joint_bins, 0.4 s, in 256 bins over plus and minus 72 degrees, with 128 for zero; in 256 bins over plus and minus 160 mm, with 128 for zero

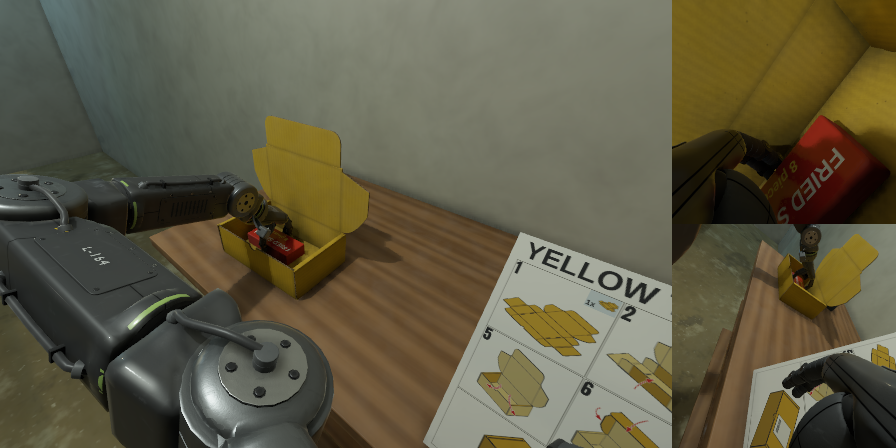R joints 89 23 -74 129 90 -67 16, 293 73 962, 0 0 -100, -4 100 0, 81, tips 12 -11 103, 20 89 104, 6 90 105, -8 34 56, -18 33 50. L joints 75 134 -97 100 87 -33 -3, 168 708 845, -10 19 -98, -87 -49 0, 55, tips 13 -8 105, 20 -75 106, 5 -75 105, -9 -35 47, -18 -35 43. Torso joints 606. Base. Head 69 33. Camera 84 85 1296, 30 78 -55, 93 -36 0

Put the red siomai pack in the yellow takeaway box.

128 128 128 128 128 128 128 255 128 128 128 128 128 128 128 128 128 128 128 128 128 128 128 128 128 128 128 128 128 128 210 128 135 128 128 125 128 128 125 128 128 129 132 128 129 131 128 128 128 128 128 128
